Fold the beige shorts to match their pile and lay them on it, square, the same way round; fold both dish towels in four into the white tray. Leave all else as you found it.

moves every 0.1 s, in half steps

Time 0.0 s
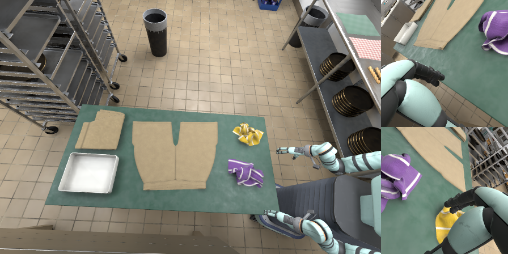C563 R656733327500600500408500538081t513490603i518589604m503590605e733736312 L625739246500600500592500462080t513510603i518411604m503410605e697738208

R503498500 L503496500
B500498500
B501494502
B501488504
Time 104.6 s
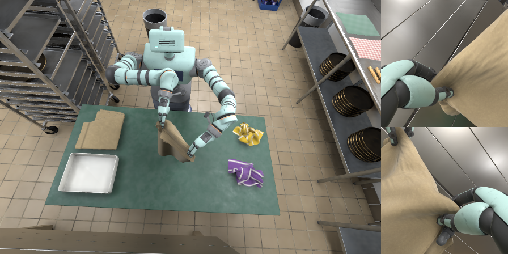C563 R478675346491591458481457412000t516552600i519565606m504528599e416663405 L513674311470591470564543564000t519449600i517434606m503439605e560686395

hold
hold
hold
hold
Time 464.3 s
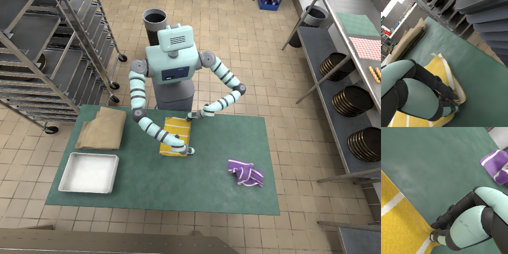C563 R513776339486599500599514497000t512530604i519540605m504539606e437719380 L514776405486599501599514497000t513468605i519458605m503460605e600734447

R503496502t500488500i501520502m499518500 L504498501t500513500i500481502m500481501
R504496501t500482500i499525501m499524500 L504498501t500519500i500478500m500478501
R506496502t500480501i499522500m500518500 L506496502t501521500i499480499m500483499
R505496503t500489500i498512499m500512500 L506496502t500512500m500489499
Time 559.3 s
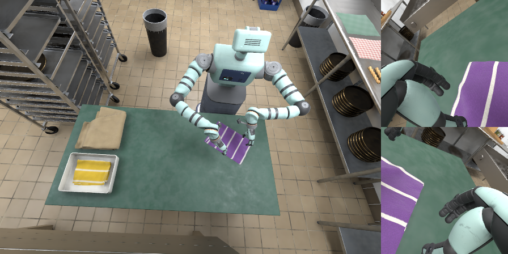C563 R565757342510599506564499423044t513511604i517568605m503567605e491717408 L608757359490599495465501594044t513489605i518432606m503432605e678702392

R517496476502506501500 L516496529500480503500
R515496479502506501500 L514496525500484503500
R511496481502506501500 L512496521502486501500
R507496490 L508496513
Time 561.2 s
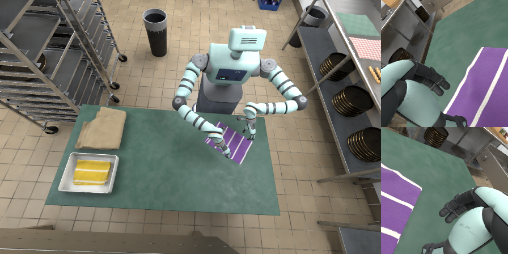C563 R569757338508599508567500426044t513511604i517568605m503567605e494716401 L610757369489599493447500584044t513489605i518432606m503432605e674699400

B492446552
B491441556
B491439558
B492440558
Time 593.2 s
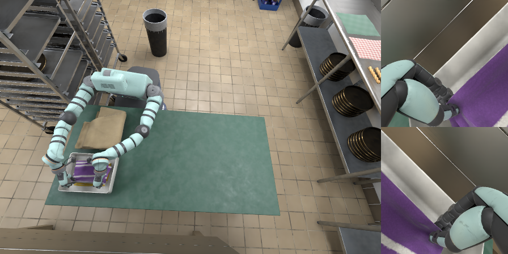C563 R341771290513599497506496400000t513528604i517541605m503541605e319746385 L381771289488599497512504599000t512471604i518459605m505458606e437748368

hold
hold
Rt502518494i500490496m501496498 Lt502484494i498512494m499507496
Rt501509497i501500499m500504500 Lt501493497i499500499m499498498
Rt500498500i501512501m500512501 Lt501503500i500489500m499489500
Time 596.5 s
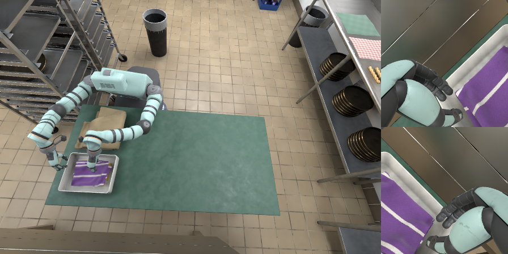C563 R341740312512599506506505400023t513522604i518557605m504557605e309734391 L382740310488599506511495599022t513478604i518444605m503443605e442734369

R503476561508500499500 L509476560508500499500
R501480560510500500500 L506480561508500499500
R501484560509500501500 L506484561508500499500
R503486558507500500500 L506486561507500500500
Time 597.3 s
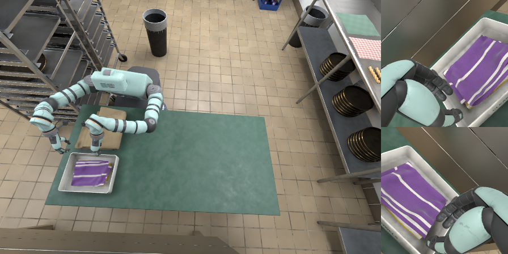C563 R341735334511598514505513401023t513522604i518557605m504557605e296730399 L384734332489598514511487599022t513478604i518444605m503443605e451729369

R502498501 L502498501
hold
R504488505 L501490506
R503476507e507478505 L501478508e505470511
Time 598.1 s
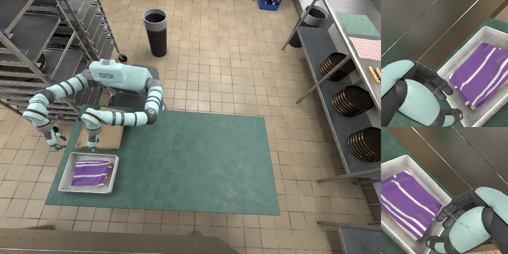C563 R341723335511598513506513401023t513522604i518557605m504557605e298716404 L384723334489598514512488598022t513478604i518444605m503443605e453713375

R498462499500500500500e517460507 L501462498e493458517
R500466497e514462508 L501466498e494464518
R502460501e515456510 L502460501e493458520
R503456507e517456510 L502456504e492456519
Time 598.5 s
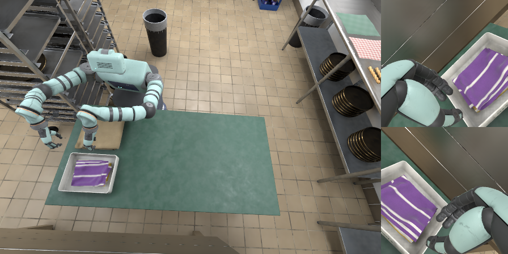C563 R341714335511598513506513401023t513522604i518557605m504557605e300706407 L384714333489598514512487598022t513478604i518444605m503443605e452702380

R502458504e519458508 L502458504e489456519
R500458500e521456508 L502458501e489456519
R500458500e521454508 L501458498e486456520
R500460500e521456508 L500460500e487458518
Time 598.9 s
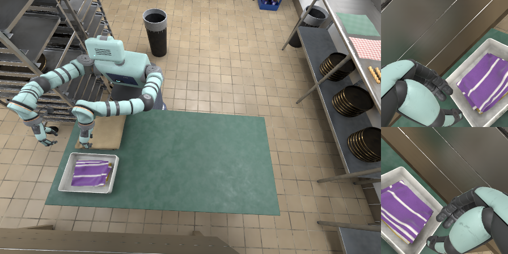C563 R341704335511598513506513401023t513522604i518557605m504557605e304695409 L384704333489598514512487598022t513478604i518444605m503443605e450691385

R502464501e523460506 L502464501e487464515
R502464501500500500500e524462505 L502464501e486464517
R501466498e527462504 L503466500e484462516
R501476498500500500500e522468503 L503476500500500500500e485470514
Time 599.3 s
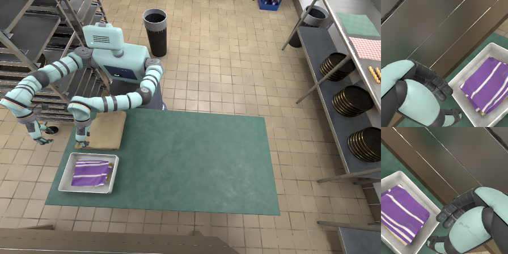C563 R341697334512598514506513401023t513522604i518557605m504557605e308686411 L384697332489598514512487598022t513478604i518444605m503443605e448682388

R501488498 L501488498502498501500
R500498500502500501500 L500498500
R500502500 L501502498500500500500
hold
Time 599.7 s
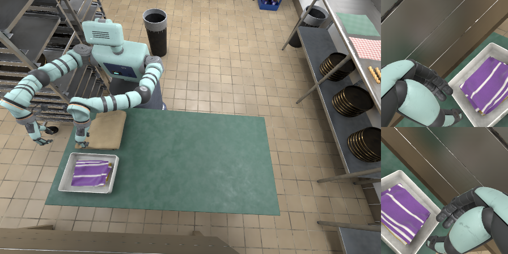C563 R341698333511598515506515401023t513522604i518557605m504557605e310684412 L384698331489598515511486598022t513478604i518444605m503443605e447680389

hold
hold
R506492512t500496500i500505500m500505500 L506492519500502500500t500505500i500495500m500495500
R511496515t500490500i500510500m500510500 L509496529500504500500t500510500i500489500m500490500
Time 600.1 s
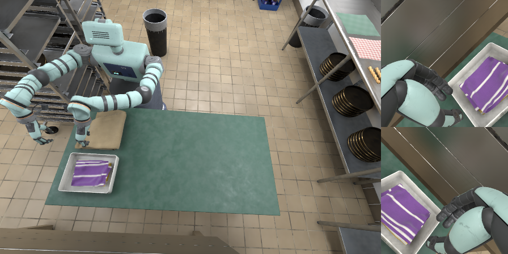C563 R342697334511598515506514401026t513520604i518559605m504559605e309683412 L384697334489598515512486598026t513480604i518441605m503441605e449680389

R513498516500502500500t500485500i500515500m500515500 L511498533500504500500t500515500i500484500m500485500
R513498519t500482500i500517500m500518500 L514496535500504500500t500518500i500482500m500482500
R517496522t500481500i500518500m500519500 L515496540500504500500t500519500i500482500m500482500
R515496523501502498500t500482499i500517499m500519500 L515498545500506500500t500519499i500483499m500481500
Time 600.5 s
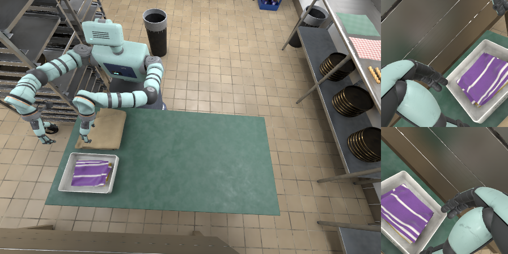C563 R345697338511598515505514401068t512500605i518580606m504580605e307684413 L387698341490598515516487598068t513501605i518420606m503420605e456680389

R517496524t500487498 L518496547501508498500
R519498526500502500500i500507499 L518496550501508498500i500494499m500493500
R520498527 L517496552502506501500
R521496530502502501500t500498500 L519498553502506501500
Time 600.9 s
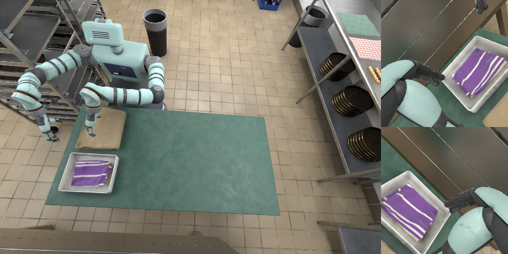C563 R349698343512598515503514401081t512490603i518589604m504589605e304684414 L391698352490598515521487597080t513510603i518411604m503410605e465680390

R521496530503502500500 L521498557501508498500
R522498528501502498500 L520498558501508498500
R521498530500502500500 L520496558500508500500
R522498531500502500500 L520496558502508501500e531502508
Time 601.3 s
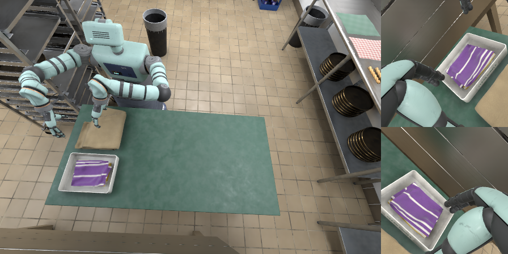C563 R353698349512598515501515401081t512489603i518589604m504590605e302683416 L395698364492598515526487596080t513510603i518411604m503410605e473678392

R522498531501502498500 L520496558503508500500e525502506
R521496530503504500500 L521498557501508498500
R520498527 L519498556500508500500
R520496527 L518496554500508500500
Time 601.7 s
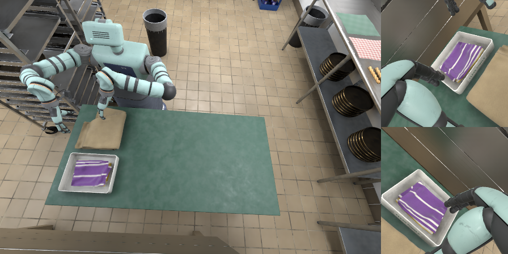C563 R358698355512598516499516401081t513489603i518589604m504590605e301681417 L399698376492598516532487594080t513510603i518411604m503410605e480677394

R520498527500502500500 L517498552501506498500
R519498526 L517498552503506500500
R517498524 L515498548503506500500
R515498523501502498500 L514496542500506500500
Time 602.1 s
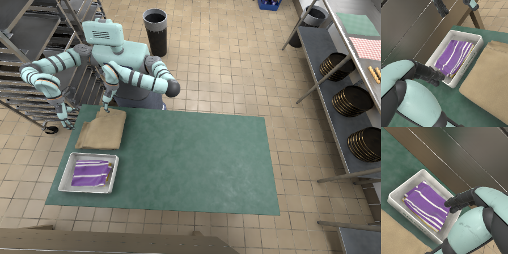C563 R361699359512598515498516401081t513489603i518589604m504590605e301680418 L403699386493598517536487592080t513510603i518411604m503410605e485675397

R514498522 L514496539500506500500
R513496519502502501500 L512498538501506498500
R511496515 L510498534
R510498514 L509498526500502500500e508502503
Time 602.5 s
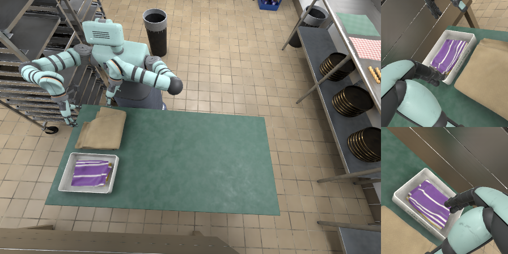C563 R364699363513598516497517401081t513489603i518589604m504590605e301678418 L405699394495598517539487591080t513510603i518411604m503410605e489673400

R505498511 L506498516500502500500e504508498
hold
hold
hold
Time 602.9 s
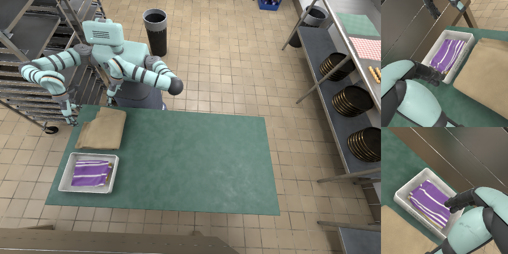C563 R365699364513598516497517401081t513489603i518589604m504590605e301678418 L406699395495598517540486591080t513510603i518411604m503410605e489674400

R500496503
hold
R502494501 L496494502
hold
R500496500
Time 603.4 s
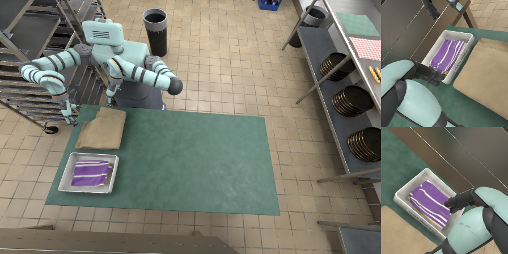C563 R365699364513598516497517401081t513489603i518589604m504590605e301677418 L406699395495598517540486591080t513510603i518411604m503410605e488673400

hold
hold
hold
hold
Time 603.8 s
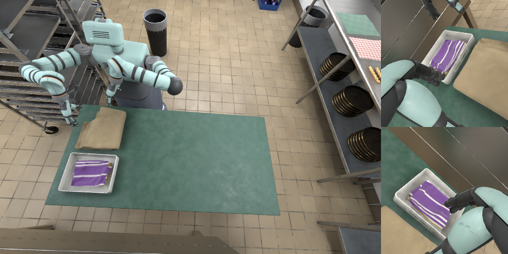C563 R365699364513598516497517401081t513489603i518589604m504590605e301677418 L406699395495598517540486591080t513510603i518411604m503410605e489673400

hold
hold
hold
hold
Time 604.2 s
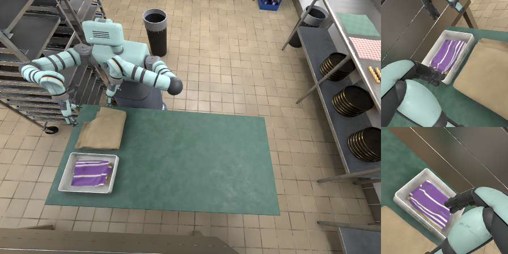C563 R365699364513598516497517401081t513489603i518589604m504590605e301677418 L406699395495598517540486591080t513510603i518411604m503410605e489673400

hold
hold
hold
hold
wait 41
done
